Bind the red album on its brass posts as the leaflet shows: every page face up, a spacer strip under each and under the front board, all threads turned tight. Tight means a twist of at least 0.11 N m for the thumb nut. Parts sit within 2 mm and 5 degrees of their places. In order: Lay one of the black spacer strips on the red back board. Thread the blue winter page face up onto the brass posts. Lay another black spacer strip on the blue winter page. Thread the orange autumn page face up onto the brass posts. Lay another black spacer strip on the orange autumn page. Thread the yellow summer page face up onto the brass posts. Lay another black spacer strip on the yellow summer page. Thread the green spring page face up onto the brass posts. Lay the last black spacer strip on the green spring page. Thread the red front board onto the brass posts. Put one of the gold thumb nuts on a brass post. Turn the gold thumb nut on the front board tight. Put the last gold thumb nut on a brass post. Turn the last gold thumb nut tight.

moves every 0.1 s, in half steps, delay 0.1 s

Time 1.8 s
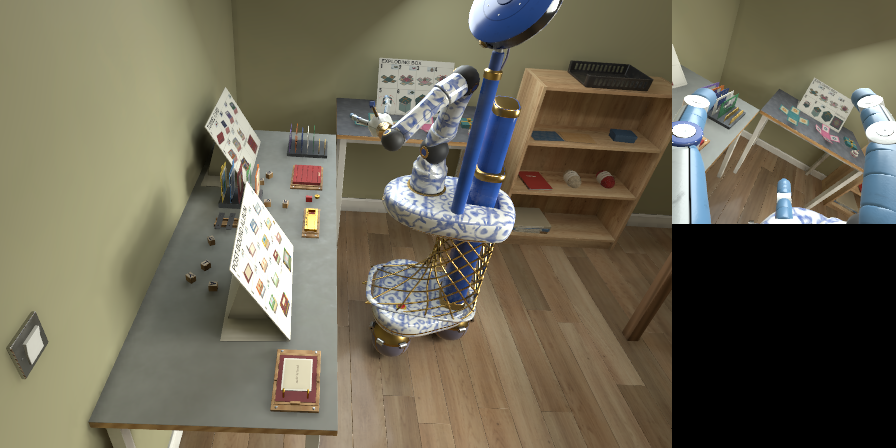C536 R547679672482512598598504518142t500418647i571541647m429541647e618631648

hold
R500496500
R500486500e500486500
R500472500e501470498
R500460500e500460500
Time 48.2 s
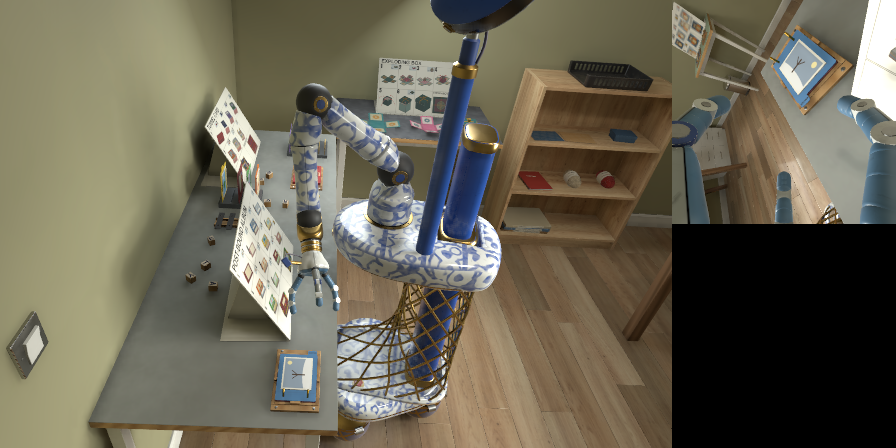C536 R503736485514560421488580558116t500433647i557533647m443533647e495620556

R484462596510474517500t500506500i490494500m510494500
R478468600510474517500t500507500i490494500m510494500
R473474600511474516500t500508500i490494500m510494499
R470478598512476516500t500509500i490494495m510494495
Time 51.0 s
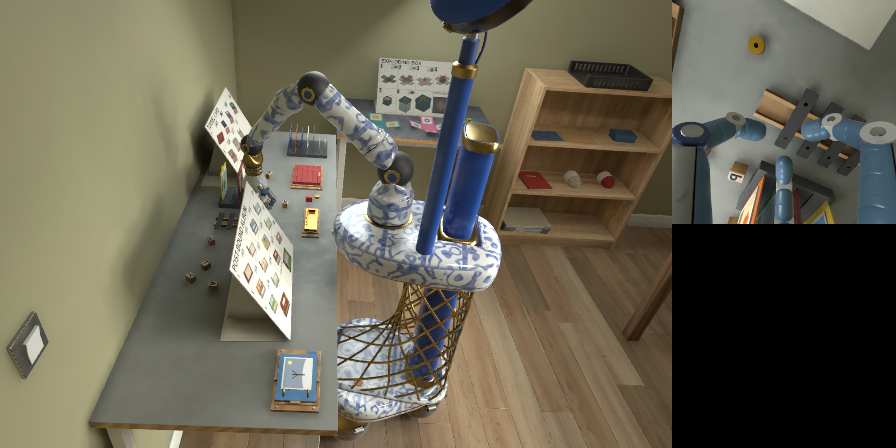C536 R444749609503600497400503502039t500472632i524514632m476514633e492626588

R485510500505496504500
R496504500
hold
hold
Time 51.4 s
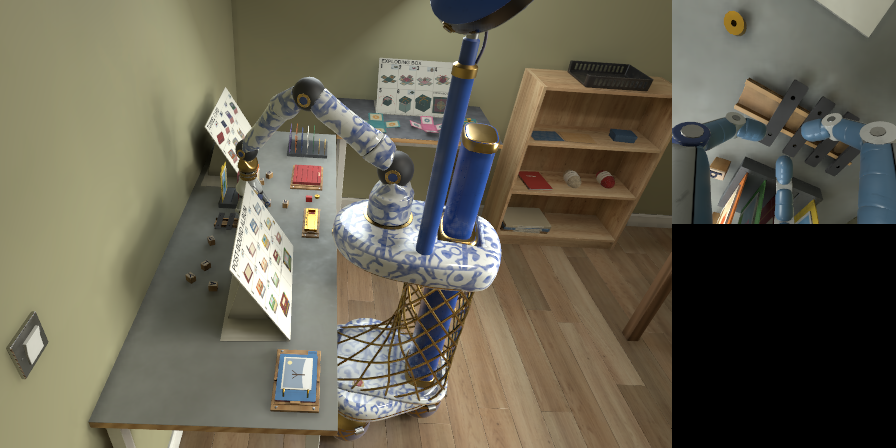C536 R440752610501600500400501499039t500472632i524514632m476514633e490629587

R500514500
R498530499
R498538499502500501500
R501540498
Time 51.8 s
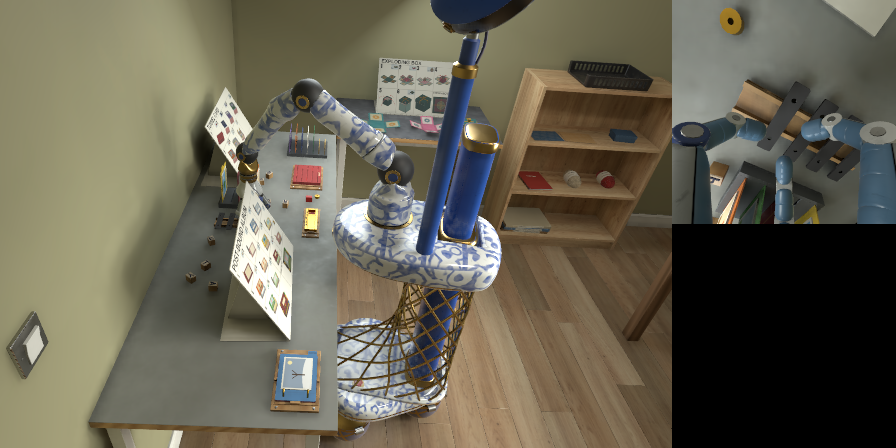C536 R439755609500600500400500499039t500472632i524514632m476514633e488631587

R501532498
R500520500
R500508500
hold
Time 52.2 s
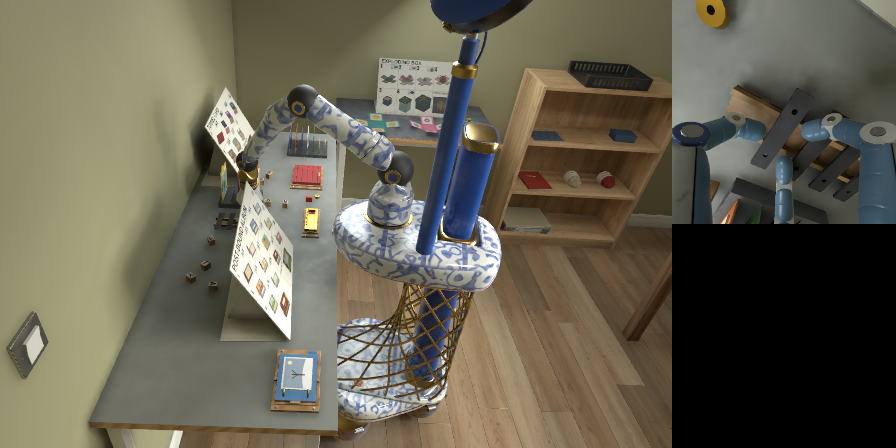C536 R439762609500600501400500499039t500472632i524514632m476514633e486635588

hold
Rt500503500i498499500m502498500
Rt500505500i496498500m504497500
Rm504497500
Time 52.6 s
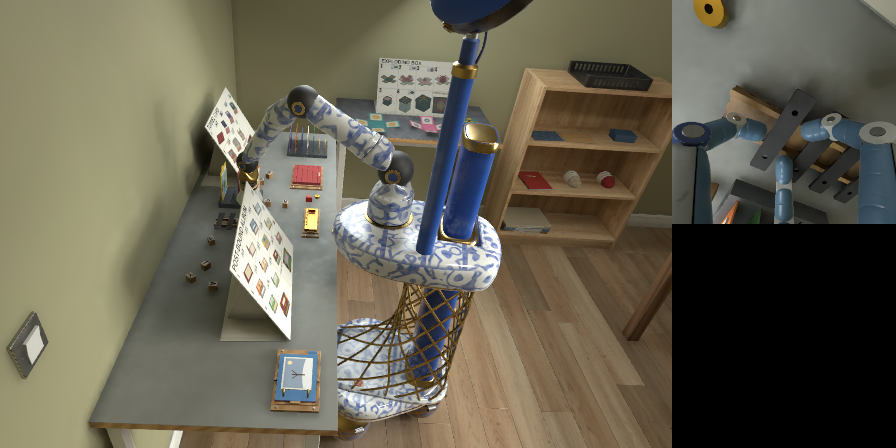C536 R439762609500600501400500499037t500474632i523513632m477513633e486635588

Rt500503500i496498500m504498500
Rt500503500i496498500m505498500
Ri496498500m505498500
Rt500503500i496498500m504497500
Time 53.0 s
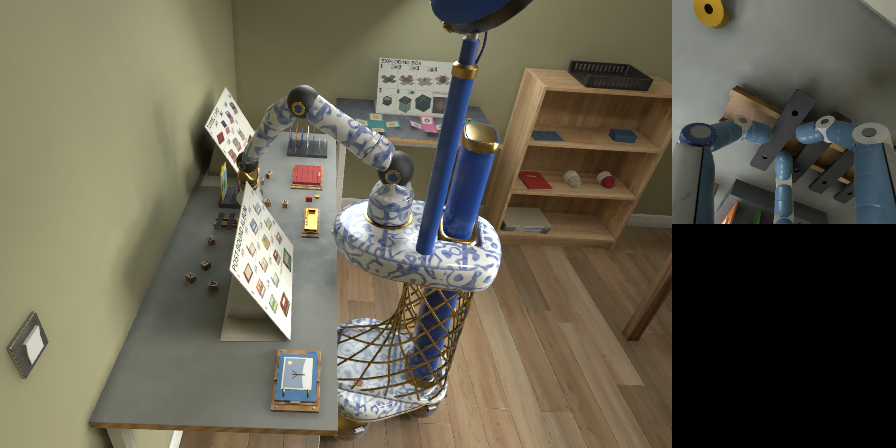C536 R439762609500600501400500499027t500478632i519511632m481511633e486635588

Rt500498500i496497500m500499500
Ri496497500
Ri496497500
Rt500502500i499499499m503498499
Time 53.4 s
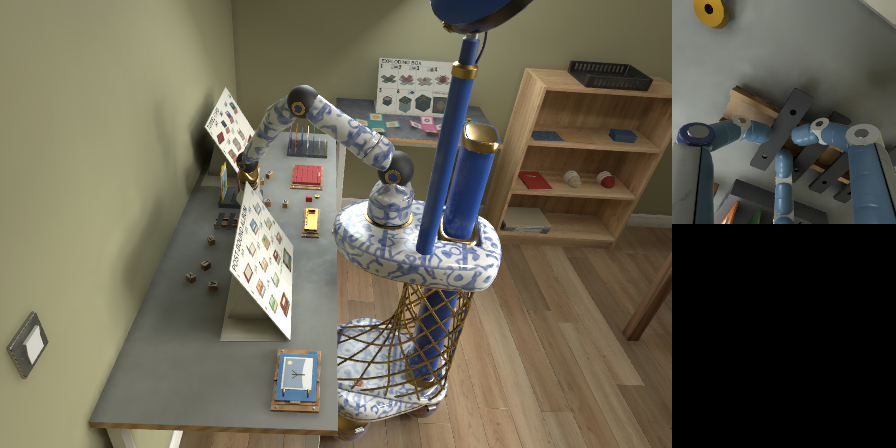C536 R439762609500600501400500499023t500477632i514509633m483509633e486635588

Rt500504499i498499498m504498498
Rm504498498
Rt500504498i498498498
hold
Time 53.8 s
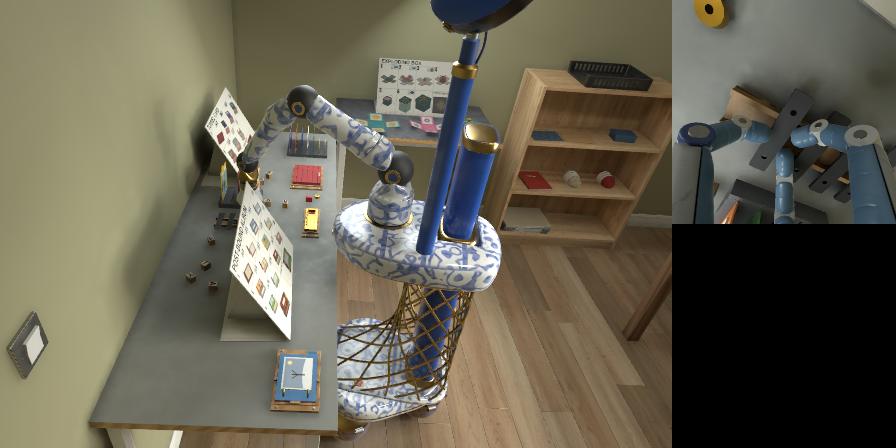C536 R440762609500600501400500499020t500478633i513509632m486509632e486635588

Ri499497499m501497499
hold
R500498500
R504486500500502500500
R511468500e515474491
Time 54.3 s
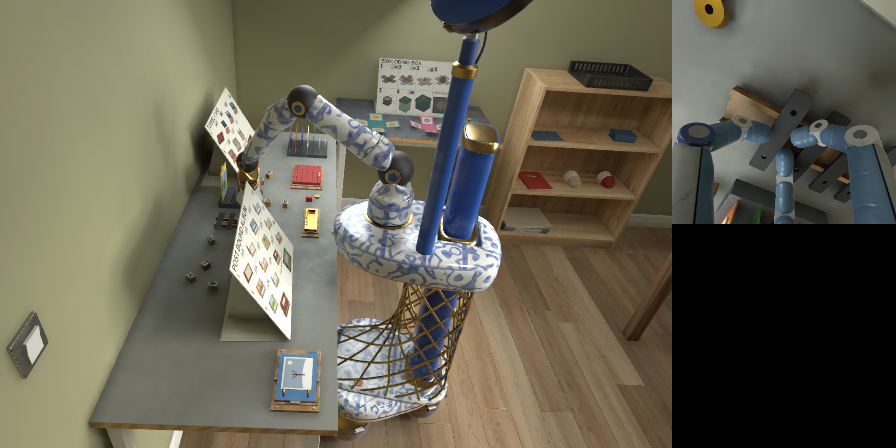C536 R439762609500600501400500499020t500478633i513509632m486509632e486635588

R525450502498504504500e530454491
R541436501498508505500e547436497
R555426498497512507500
R565420492497514507500
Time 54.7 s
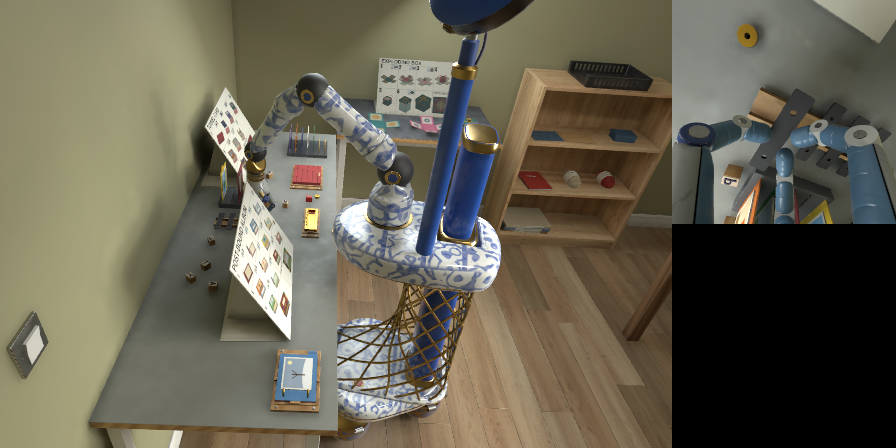C536 R446750609496600500400496504020t500478633i513509632m486509632e492626587

R567420482496516509500
R568424471496518509500
R563428456497518507500
R556434442495520507500
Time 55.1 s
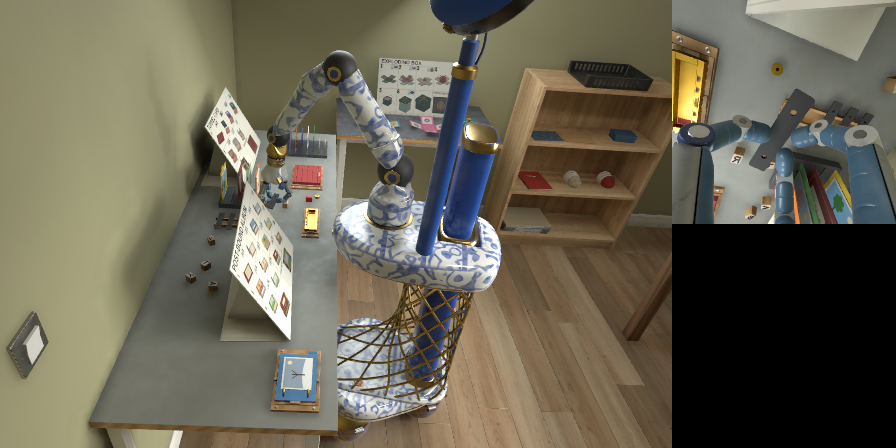C536 R461733604488599499402488517020t500478633i513509632m486509632e511608584

R548442425495522507500
R539450417496522505500
R530458408494520504500
R526466402494520504500
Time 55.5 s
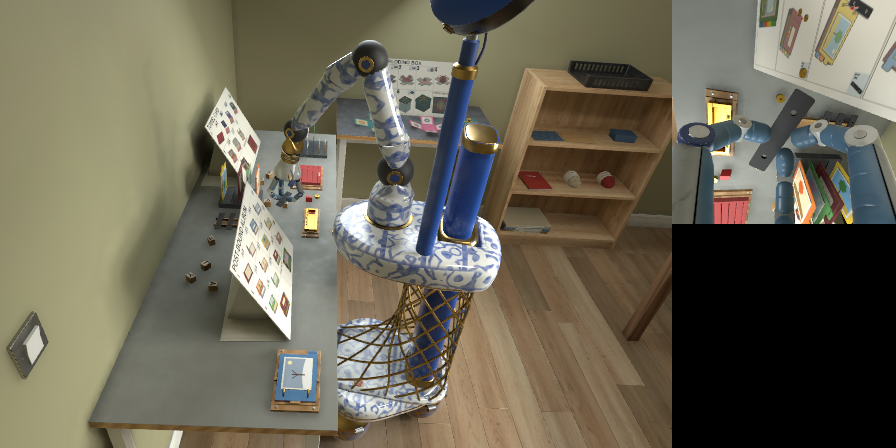C536 R470720587482598498407483533020t500478633i513509632m486509632e529597574

R522474400493520501500
R519478397491520500500
R518484396491520500500
R516490395491522500500
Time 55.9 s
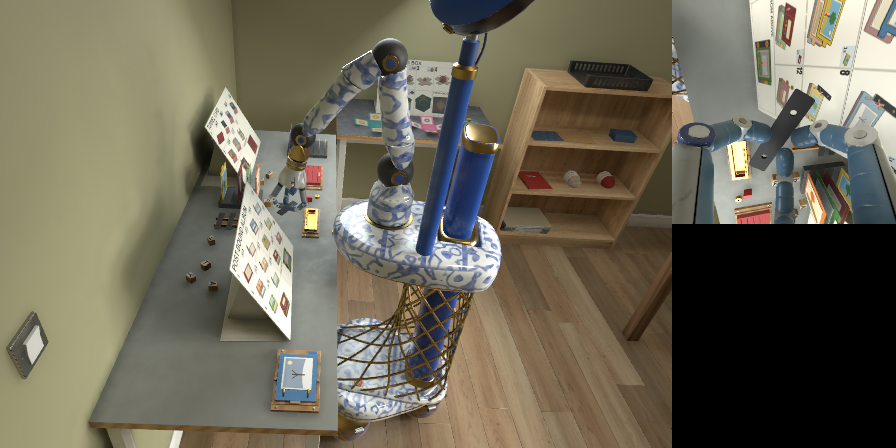C536 R474715565479598496414483547020t500478633i513509632m486509632e542594568

R514496395490522498500
R514502395488520497500
R514506395488520497500
R515510393488520497500
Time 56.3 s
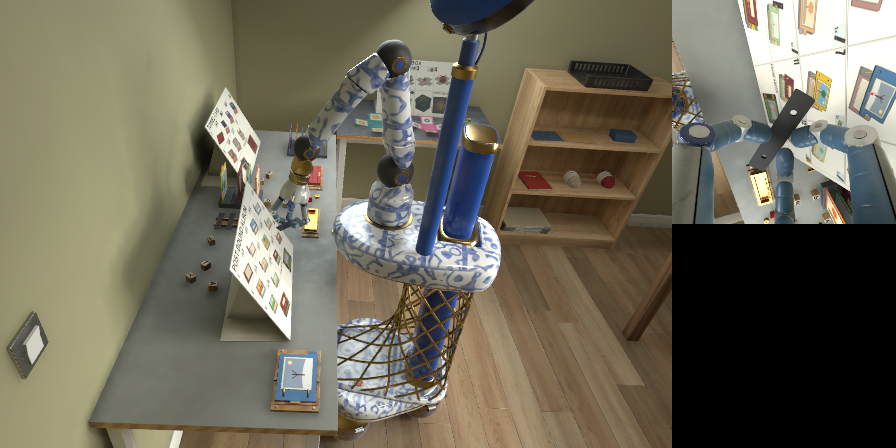C536 R477714545478597493421487560020t500478633i513509632m486509632e544593565

R515514393488520497500
R514516395491522496500
R514518395492522494500
R517522394494520493500
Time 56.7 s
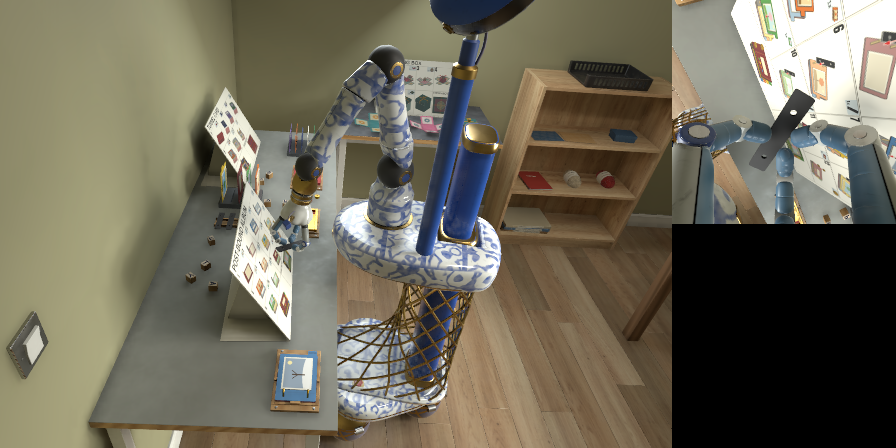C536 R480717519480597489433495574020t500478633i513509632m486509632e539595558

R518524394494522493500
R517526398496522494500
R515528397497522492500
R515530397497522492500
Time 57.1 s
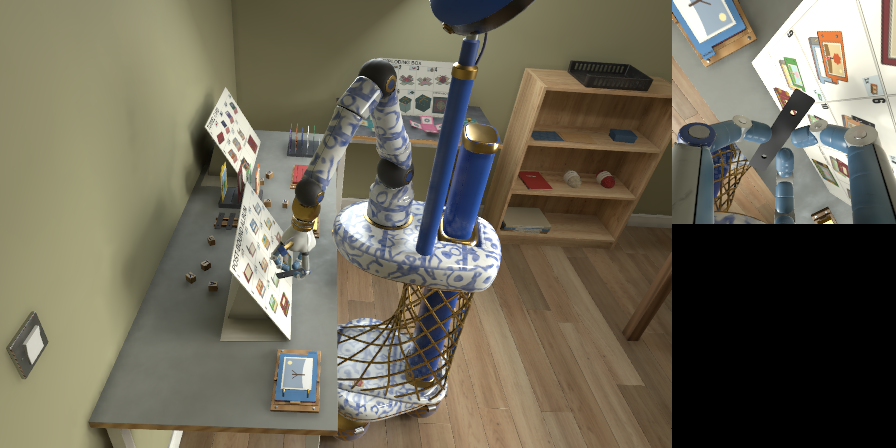C536 R484723496483598489446500584020t500478633i513509632m486509632e533600544

R514534399499524493500
R514536399501524492500
R513538401501522492500
R512540403501524494500
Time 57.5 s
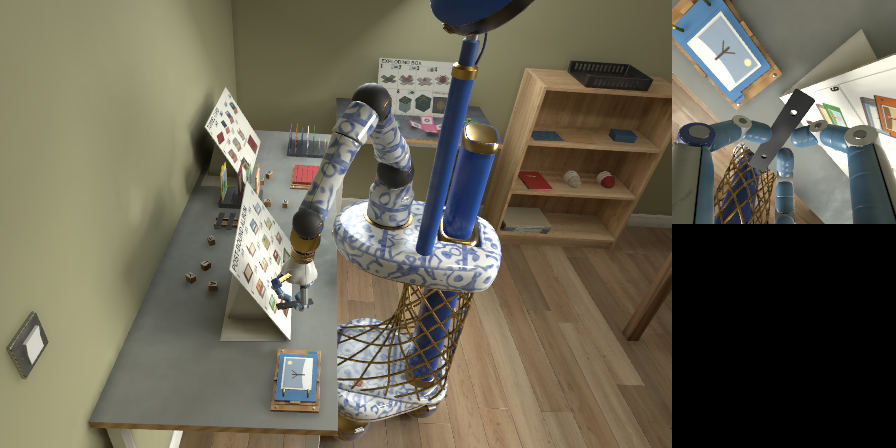C536 R487730474488599493462503593020t500478633i513509632m486509632e529609527

R511542402501524494500
R511544402501524494500
R508546403501524494500
R508546407501524494500
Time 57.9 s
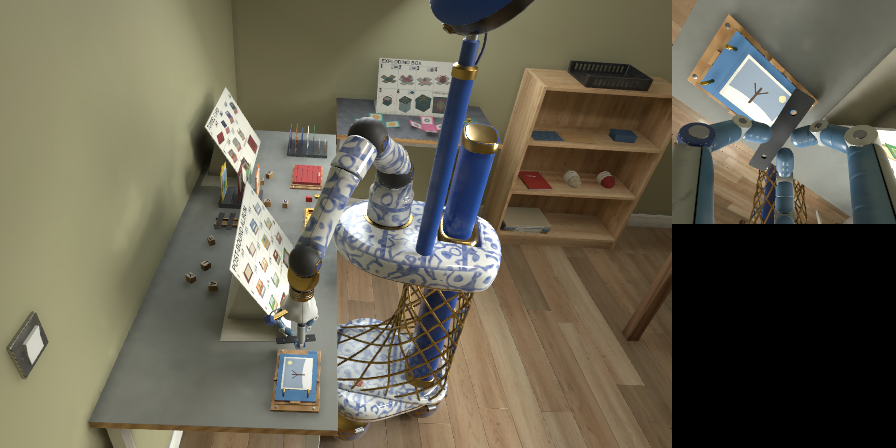C536 R489740453493600496480502598020t500478633i513509632m486509632e528624510

R509542416500522496500
R507536431499518497500
R504526451499514497500
R502516470498508499500
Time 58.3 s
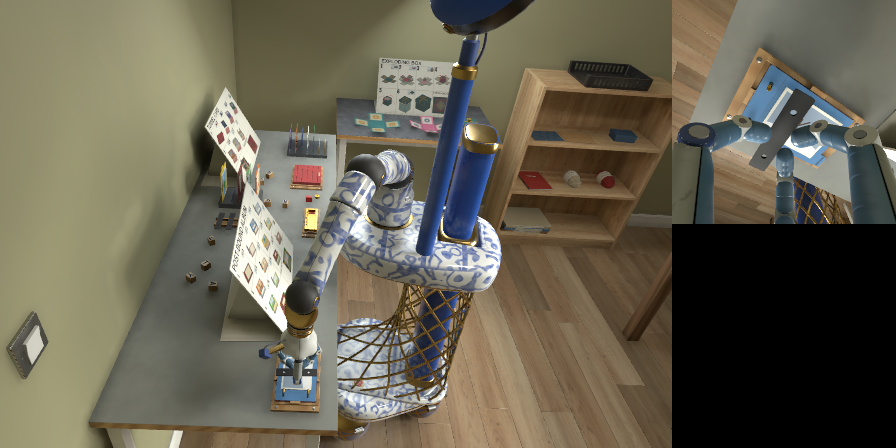C536 R491749436496600499496501600020t500478633i513509632m486509632e528641498

R500508485498504499500
hold
hold
hold
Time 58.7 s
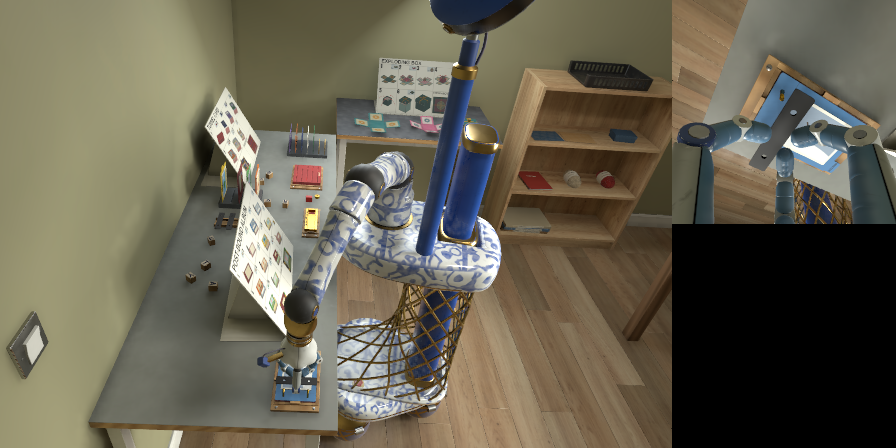C536 R491750433497600498499502600020t500478633i513509632m486509632e527647496

hold
hold
hold
R498498499
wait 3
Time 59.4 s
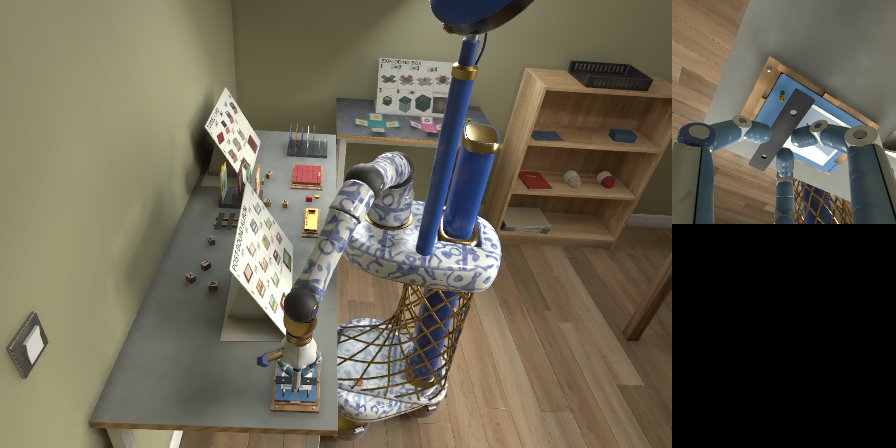C536 R491750433497600498499502600020t500478633i513509632m486509632e527647496

R501504494
R499508487500502500500
R500512485501502498500
R500514489
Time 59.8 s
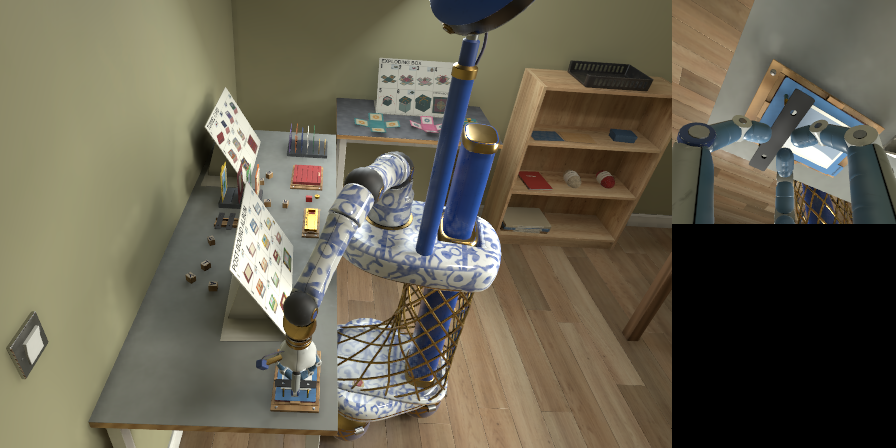C536 R491751431497600498500502600020t500478633i513509632m486509632e527649495

R499514493
R499514497
R500514500
R500514500
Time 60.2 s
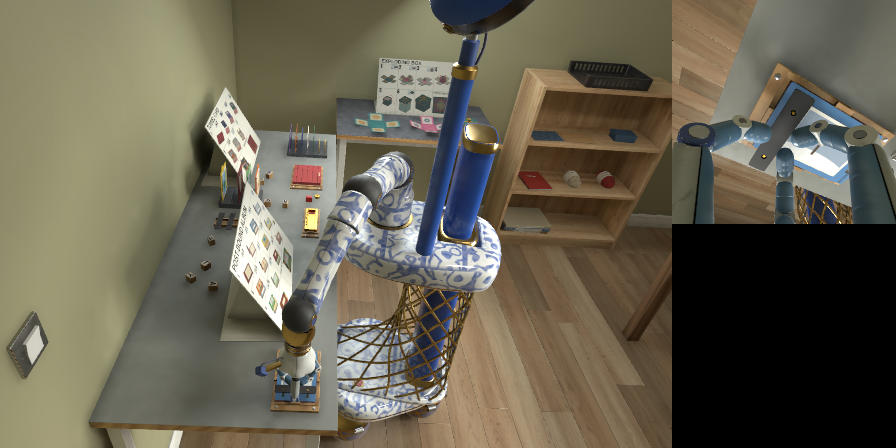C536 R491754429497600499500501600020t500478633i513509632m486509632e526653494

R500512500
R500510500
hold
hold
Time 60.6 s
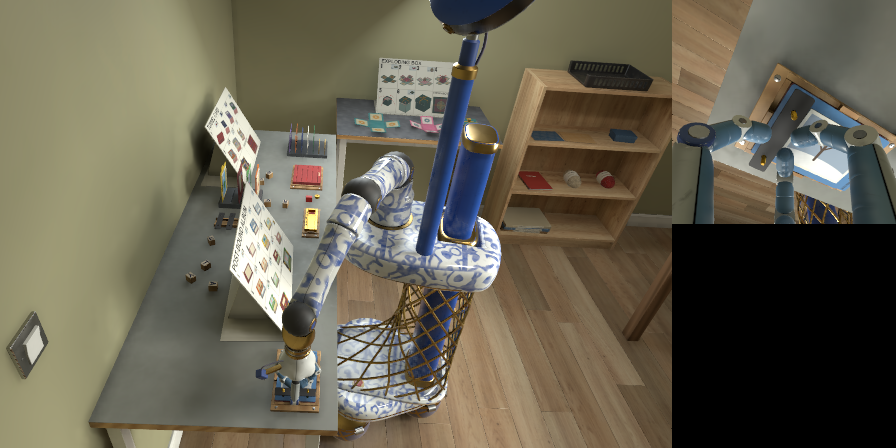C536 R491757429497600498500502600020t500478633i513509632m486509632e526655493

hold
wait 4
R502504501
hold
hold
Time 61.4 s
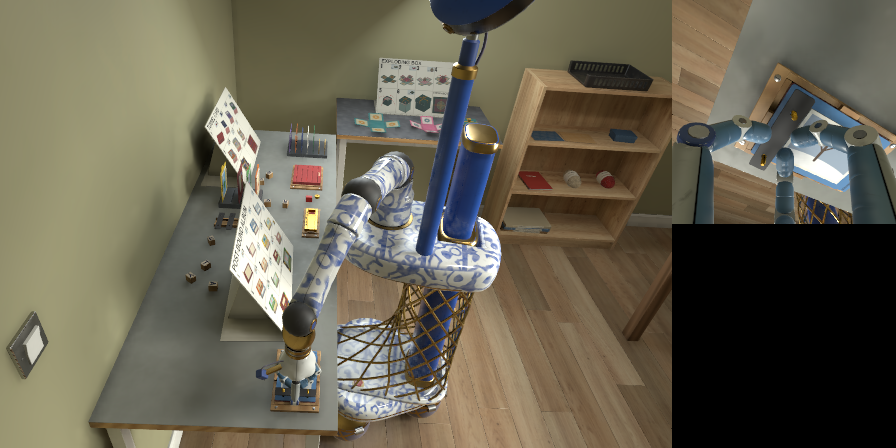C536 R491757429497600498500502600020t500478633i512509632m486509632e526655493

hold
hold
R500504500
R499510502
R499512502
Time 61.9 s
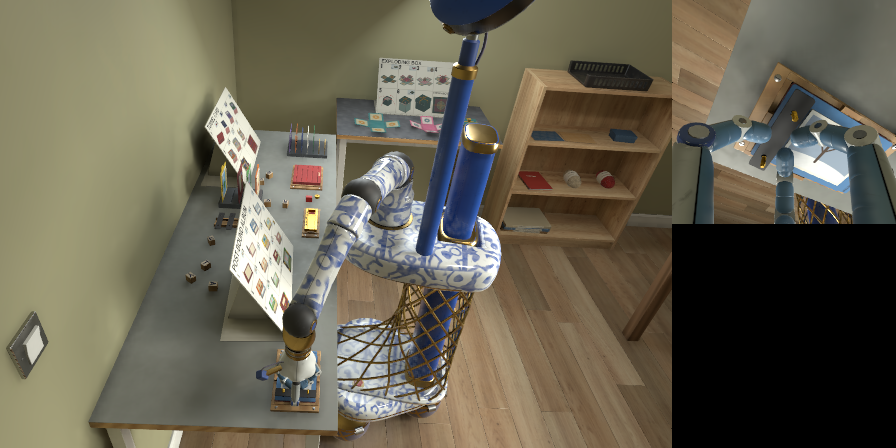C536 R491758429497600498500502600020t500478633i512509632m487509632e526655493

R500512500t500503499i500498499m501498499
Rt500501500i500499500m500499500
Rt500499500i501500500m499500500
Rt500498500i501501500m499501500
